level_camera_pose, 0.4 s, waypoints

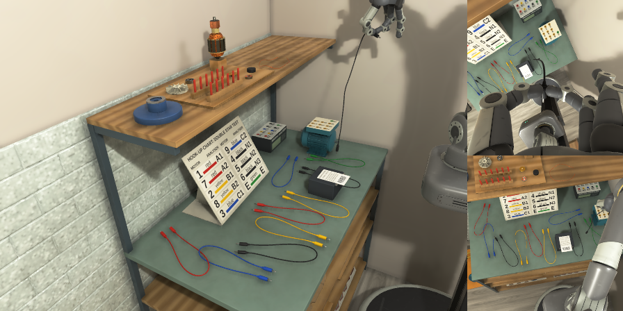R 491 288 1345, -12 97 23, 89 0 45, 4, tips 0 -16 159, 30 96 175, 0 11 160, -30 96 175. Base. Camera 910, -3 49 87, 100 6 0
R623572586488597523589500545004t500500500i500500500m500500500r500500500 B500500500

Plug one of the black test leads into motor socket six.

R623571586488597523589500545000t500517489m500475482
